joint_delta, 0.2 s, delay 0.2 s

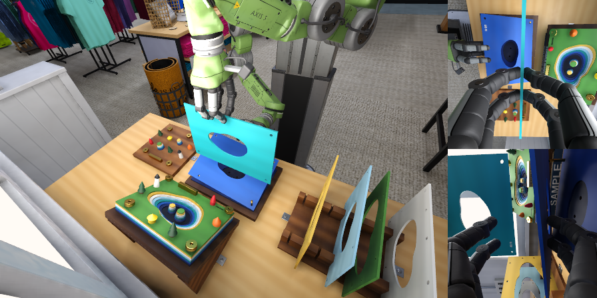R joints -58 -8 -18 101 62 69 89, 451 -11 124, 100 1 0, 0 0 -100, 68, tips 18 -42 147, 18 42 147, -18 44 146, -18 -42 147. L joints -24 26 74 16 113 156 -42, 561 -17 334, 0 0 -100, 100 1 0, 0, tips 18 6 145, 18 -7 146, -18 -7 145, -18 6 146. Torso joints 827. Base. Camera 873 236 622, -55 -44 -71, -54 83 -10

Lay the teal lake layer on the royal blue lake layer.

R503502501500502498500499t500500500i500500500m500494500r500500500 L456323598554553440592500t500470479i500543466m500541468r500458466 B500500500
